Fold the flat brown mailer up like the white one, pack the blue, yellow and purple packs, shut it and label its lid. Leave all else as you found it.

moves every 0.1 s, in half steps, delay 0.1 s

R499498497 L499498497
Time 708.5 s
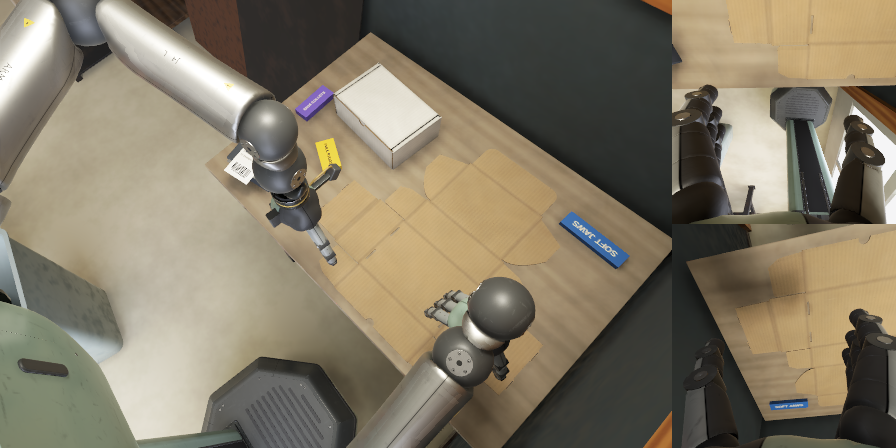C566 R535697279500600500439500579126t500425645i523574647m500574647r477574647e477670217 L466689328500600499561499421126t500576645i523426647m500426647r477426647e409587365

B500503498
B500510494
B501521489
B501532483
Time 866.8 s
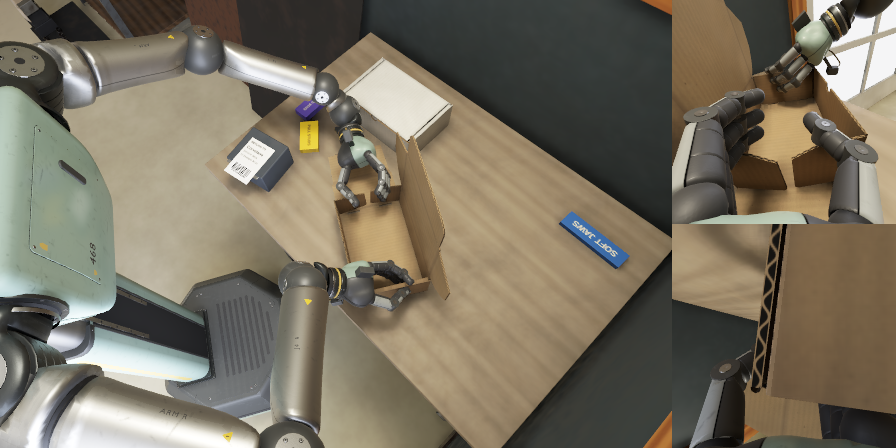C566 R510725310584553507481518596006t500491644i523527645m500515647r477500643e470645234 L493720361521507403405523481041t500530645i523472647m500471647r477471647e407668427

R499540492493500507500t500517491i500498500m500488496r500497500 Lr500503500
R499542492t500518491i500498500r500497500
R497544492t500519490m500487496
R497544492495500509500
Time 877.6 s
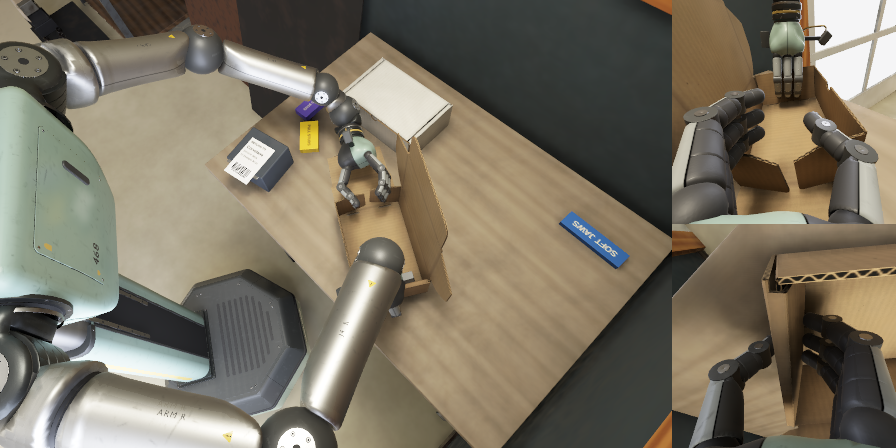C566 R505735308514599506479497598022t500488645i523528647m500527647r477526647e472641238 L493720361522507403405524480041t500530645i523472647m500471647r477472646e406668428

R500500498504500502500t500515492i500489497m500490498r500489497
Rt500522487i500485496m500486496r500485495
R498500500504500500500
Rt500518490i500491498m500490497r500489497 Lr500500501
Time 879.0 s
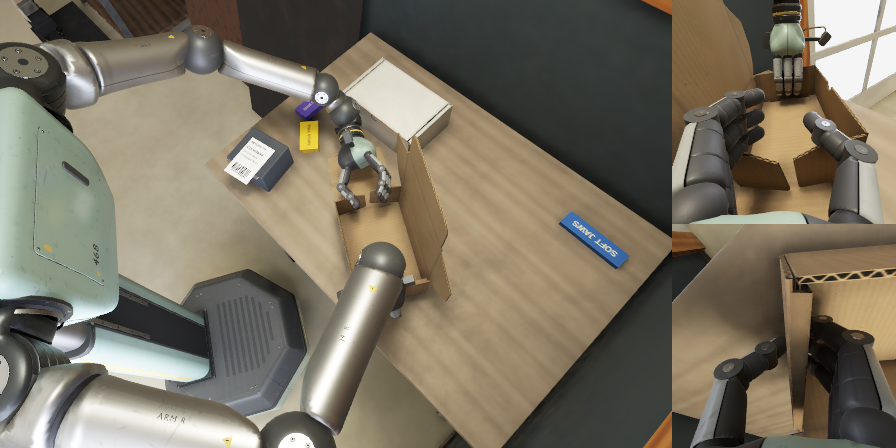C566 R505736307514599501479502598004t500496642i523518645m500518645r477517645e473639244 L493720360522507403405525480041t500530645i523472647m500471647r477471646e406668428

R497514512469500492500e510474598
R497518510470500494500e504484601
R499518508476500495500t500519489i500493499r500492498e498492582
R500518504 Lr500502500
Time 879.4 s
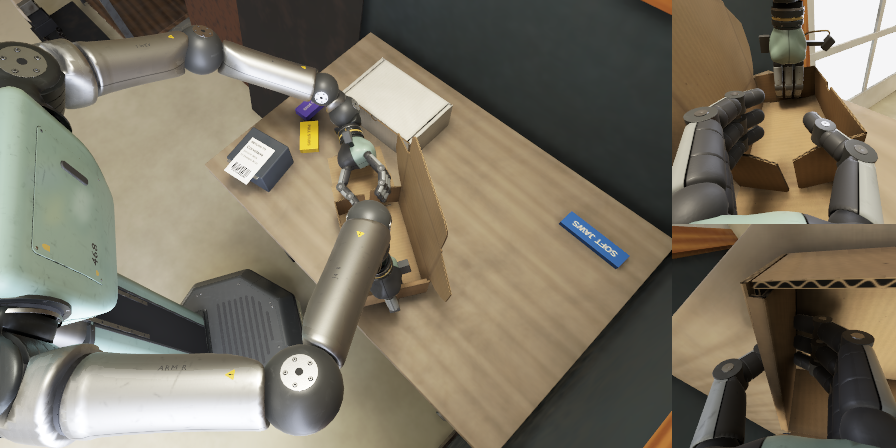C566 R505736308519596480479524595005t500494643i523517644m500516644r477515644e475633262 L493720361522507403405525480041t500530645i523472647m500471647r477471647e407668428

R500518502496500500500
Lt500503500
hold
R500516502500500502500t500514493i500495499m500496499r500496499
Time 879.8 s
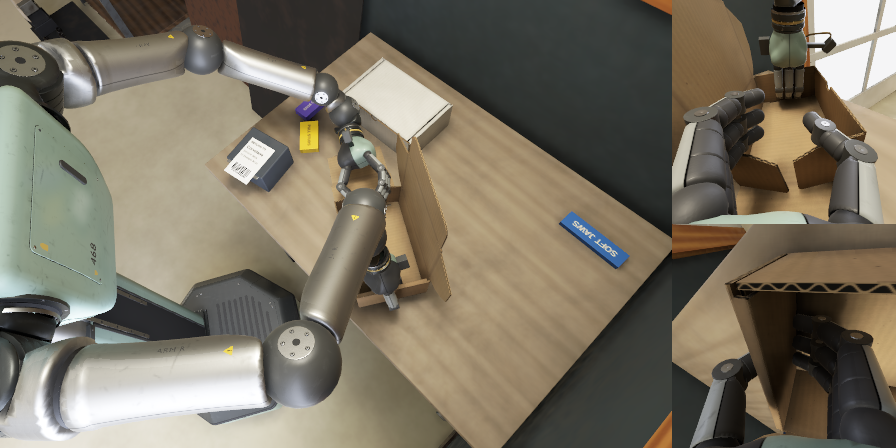C566 R505736308520595477480527594005t500493643i523517645m500516644r477514644e474633263 L493720361522507403405525480041t500530645i523472647m500471647r477471647e407668428

R500514502508500503500t500503499i500499500m500499500r500499500e501500488 Lr500503500
R500510502516500504500t500499500i500501500m500501500r500501500e503492472
R500504502518500504500 Lt500504500
R500494500518500504500t500500499i500502500m500502500r500502500
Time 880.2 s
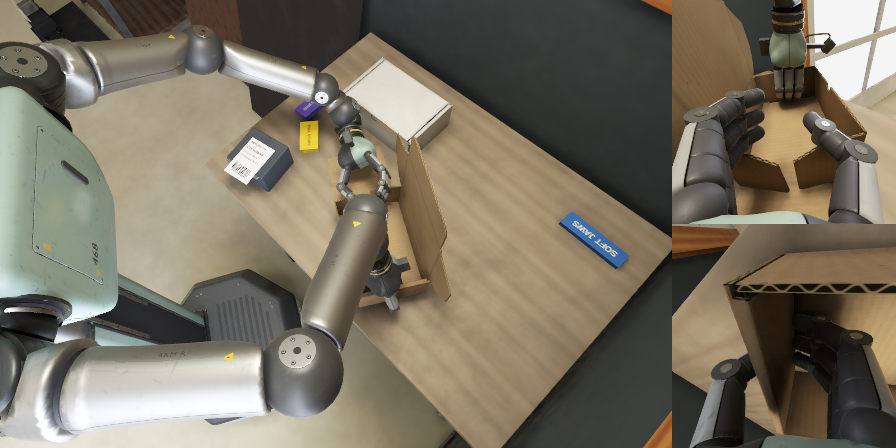C566 R505737308518597483479521595007t500491644i523517645m500515644r477514644e475632259 L493720361522507403405524480041t500530645i523472647m500471647r477472647e406668428

R498492500518500504500i500502500m500502500
R498490502518500504500t500498499i500504500m500504500r500504500
R498492502520500504500t500490500i500509501m500509502r500509501
R500488502518500500500t500484500m500509502r500509502 Lr500500499
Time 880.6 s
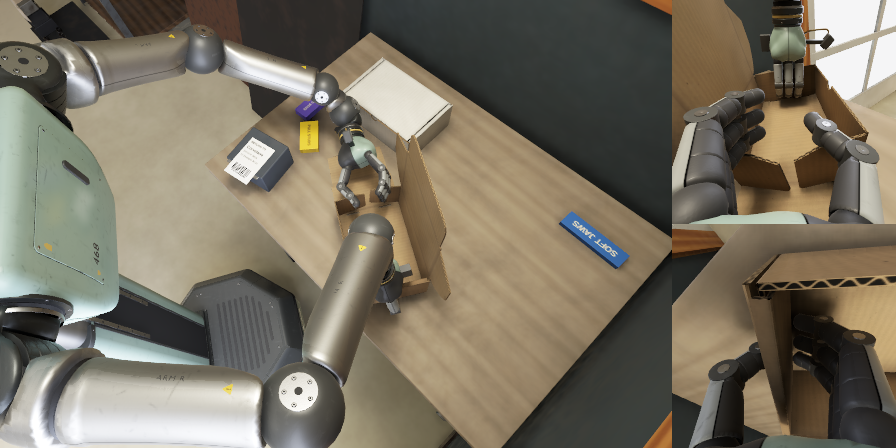C566 R505736308516599495479508597012t500488644i523519645m500518644r477517644e475631249 L493720361522507403405525480042t500531645i523472647m500471647r477473647e406668428

R503476504511500489500t500483500i500506502m500507502 Lt500502501
R507466505507500479500t500491500r500503501
R507468505508500469500t500497501i500500501m500501501r500500501
R508474503509500461500i500498500m500499500r500499500 Lr500500501
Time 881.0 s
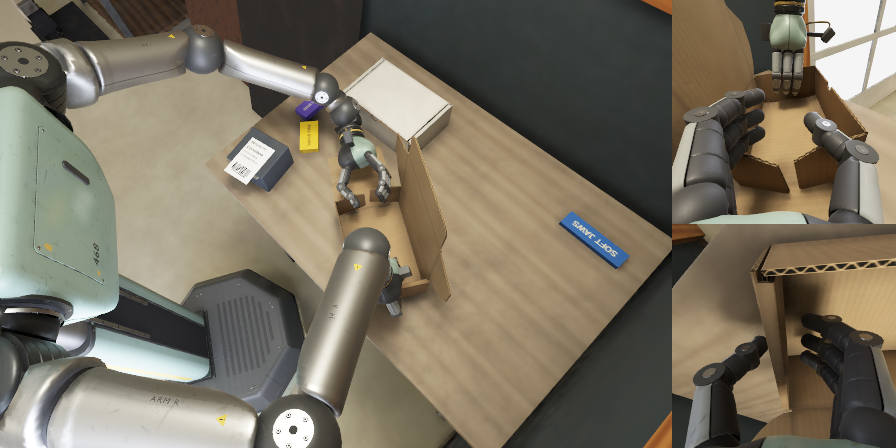C566 R506730310526596506479500598036t500473644i523527647m500526646r477525646e473629239 L493720361522507403405524480042t500531645i523472647m500471647r477472646e406668428

R506478501509500457500t500502501 Lt500502500
R506482499509500457500i500497500m500497500r500499500e497504477
R504486498509500455500t500501500i500498500e496508485
R504486500509500455500
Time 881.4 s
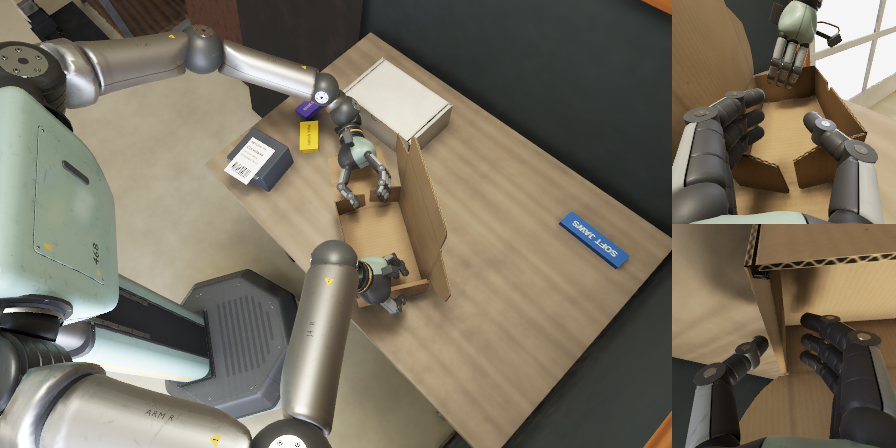C566 R508725310555583512479500598033t500474645i523525647m500525646r477524646e472630234 L493720361522507403405524480041t500530645i523472647m500471647r477471647e406668428

R502486498509500459500
R502488496508500465500
R502492496507500473500
R500496498504500480500
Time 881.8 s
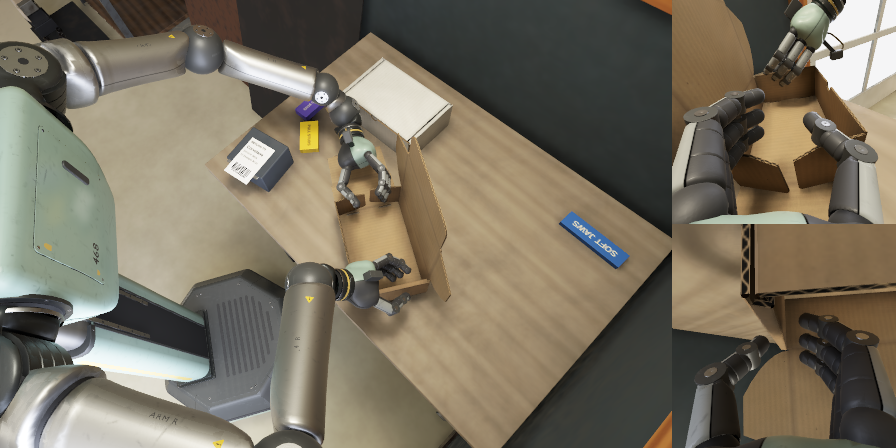C566 R509722310576563516479500598032t500475645i523524647m500524646r477524646e471632232 L493720361522507403405524480041t500530645i523472647m500471647r477471647e406668428

R500496500 Lt500503500r500502500
R500498500500500496500
hold
hold
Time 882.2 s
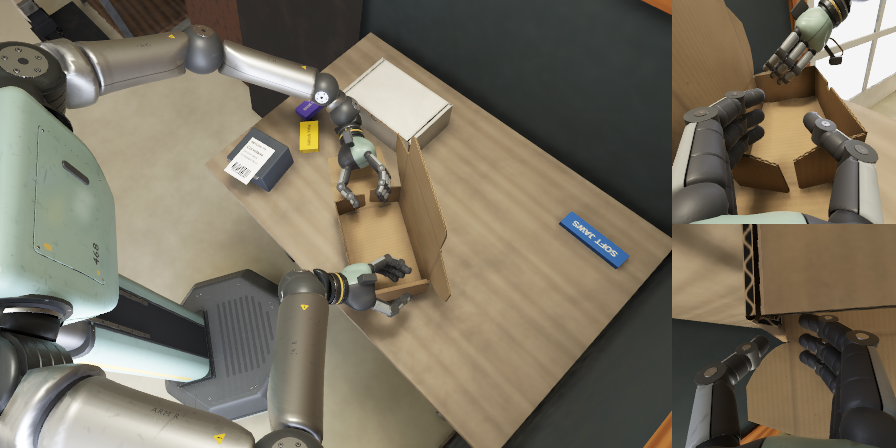C566 R510721309580557517479500598032t500475645i523524647m500524646r477524646e472631233 L493720361522507403405524480041t500530645i523472647m500471647r477471647e406668428

hold
hold
R498498502
Lr500502499
hold
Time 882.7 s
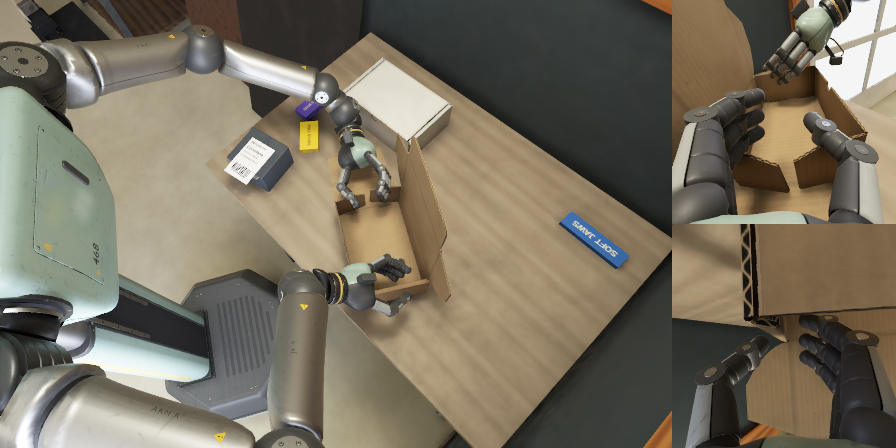C566 R509721310580557517479500598032t500475645i523524647m500524646r477524646e472631233 L493720361522507403405524480041t500530645i523472647m500471647r477472646e406668428

hold
R500500498t500503500i500498500m500498500r500498500 Lr500501500
R500500496t500505500i500495500m500496500r500495500
R500500496t500505500m500496500
R501502494t500505500i500495500m500496500r500495500
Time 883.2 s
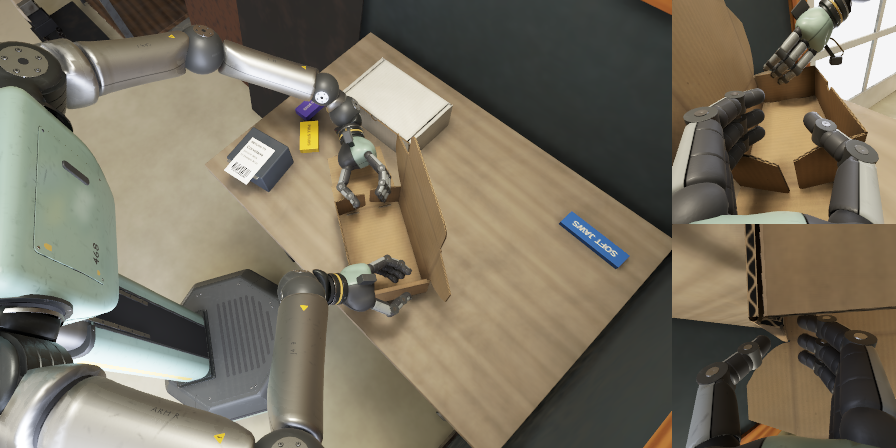C566 R509721309580557517479500598025t500478645i523521647m500521646r477521646e472631233 L493720361522507403405524480041t500530645i523472647m500471647r477472646e406668428

Rt500505500i500495500m500496500r500495500 Lr500501500
R500500496t500505500i500495500m500496500r500495500
R500500496t500505500i500495500m500496500r500495500
R501500494t500505500i500495500m500496500r500495500
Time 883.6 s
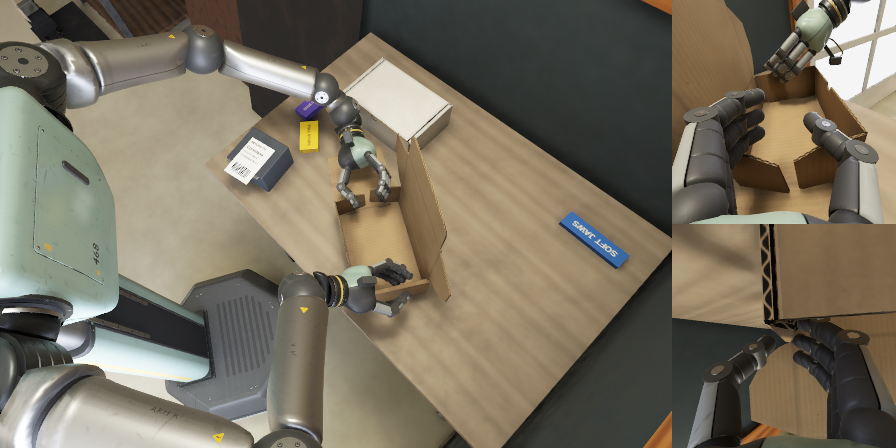C566 R510721308580557517479500598016t500483645i523516647m500517646r477515646e472630233 L493720361522507403405524480041t500530645i523472647m500471647r477472646e406668428

R501502494t500505500i500500499m500496500r500495500
R501502494t500505500i500500499m500501500r500495500 Lr500500501
Rt500505500r500495500
Rt500505500r500495500
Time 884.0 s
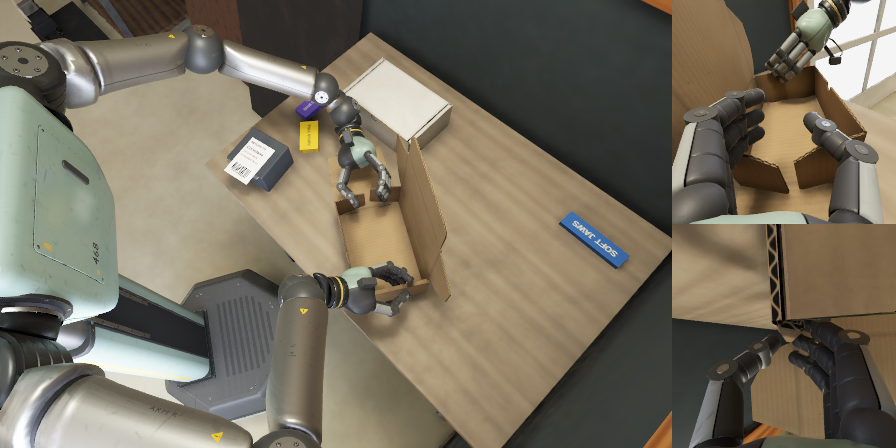C566 R510721308580557517479500598012t500488645i523518647m500517647r477510647e472629232 L493720361522507403405524480041t500530645i523472647m500471647r477471647e406668428

Rt500505500i500499500m500499500r500495500
Rt500502499i500498499r500499499
Rt500508496i500494498m500494498r500497498
Rt500515491i500489496m500489496r500493496 Lr500502499
